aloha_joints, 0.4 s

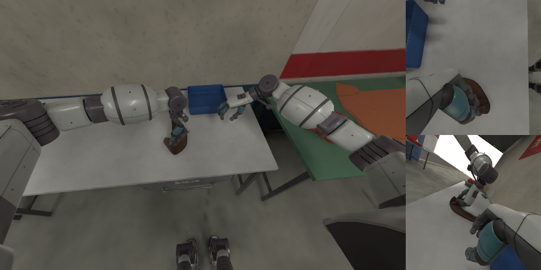R joints 60 51 -50 92 108 -63 -64, 667 -198 921, 2 25 -97, 10 96 25, 37, tips 22 29 153, 30 86 155, 6 87 154. L joints 90 34 -96 100 76 -86 15, 564 111 865, -43 56 -70, -42 56 71, 0, tips 21 -44 154, 30 -62 155, 7 -61 152. Torso joints 521. Base. Head -6 54. Camera 157 -7 1484, 58 -6 -81, -10 -100 0
[1.571, 0.596, -1.671, 1.745, 1.321, -1.493, 0.267, 0.00, 0.021, -0.044, 0.154, 0.030, -0.062, 0.155, 0.007, -0.061, 0.152, 1.047, 0.893, -0.874, 1.614, 1.881, -1.100, -1.113, 0.31, 0.022, 0.029, 0.153, 0.030, 0.086, 0.155, 0.006, 0.087, 0.154, 0.521, 0.000, 0.000, 0.000, -0.100, 0.951]

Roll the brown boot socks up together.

[1.582, 0.465, -1.726, 1.584, 1.381, -1.605, 0.239, 0.00, 0.026, -0.083, 0.136, 0.028, -0.035, 0.142, 0.007, -0.053, 0.148, 1.046, 0.893, -0.874, 1.613, 1.882, -1.099, -1.114, 0.31, 0.022, 0.029, 0.153, 0.030, 0.087, 0.155, 0.006, 0.087, 0.154, 0.521, 0.000, 0.000, 0.000, -0.097, 0.949]
